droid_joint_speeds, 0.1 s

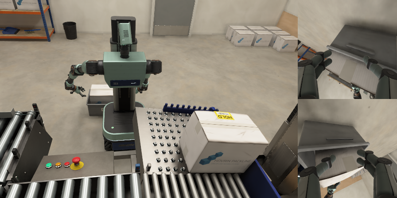R joints -62 30 35 100 -55 79, -403 -422 245, -45 50 -74, -89 -31 33, 52, tips 0 -38 146, 12 32 147, -12 31 147. L joints -63 -1 44 -106 43 -84, -421 71 212, -39 -66 -64, 91 -18 -37, 78, tips 0 48 145, 12 -46 147, -12 -47 147. Torso joints 276. Camera 1452 -63 1613, -77 15 -62, 14 99 7

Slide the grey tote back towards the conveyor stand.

[-0.09, 0.15, 0.31, -0.18, -0.09, -0.28, 0.75, 0.000, 0.027, 0.001, 0.000, -0.018, 0.001, 0.000, -0.017, 0.001, 0.11, 0.20, -0.11, 0.14, 0.06, -0.14, 0.37, 0.000, 0.000, 0.000, 0.000, 0.000, 0.000, 0.000, 0.000, 0.000, 0.000]
